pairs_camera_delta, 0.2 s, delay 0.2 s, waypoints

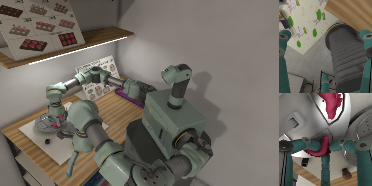R -510 192 1115, -12 83 55, 98 19 -7, 18, tips 0 -20 132, 14 8 133, -14 8 132. L -207 258 688, -12 83 55, -43 -54 72, 142, tips 0 82 147, 71 -41 147, -71 -41 147. Base. Camera 1721, 13 -83 -55

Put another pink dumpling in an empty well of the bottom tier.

R: position x=-4 y=+10 z=+4 rotation rx=-0.2 ry=+0.2 rz=+0.9 grip=-1 thumb thumb_x=+0 thumb_y=-1 thumb_z=+0 index index_x=+0 index_y=+0 index_z=+0 middle middle_x=+0 middle_y=+0 middle_z=+0 | L: position x=+0 y=-1 z=+1 | base forward=+0 left=+0 turn_left=+0.0
